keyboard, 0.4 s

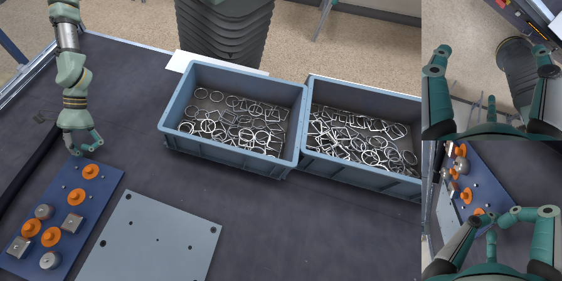R -408 631 292, -10 66 -74, 12 75 65, 19, tips 0 14 137, 17 10 109, -17 9 108. L 455 408 787, 0 100 0, -74 0 -67, 142, tips 0 82 147, 71 -41 147, -71 -41 147. Base. Camera 666, 0 87 48, 100 0 0

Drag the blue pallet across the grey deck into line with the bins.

R> a1 f8 s24 e1 x9 thumb 0 -8 5
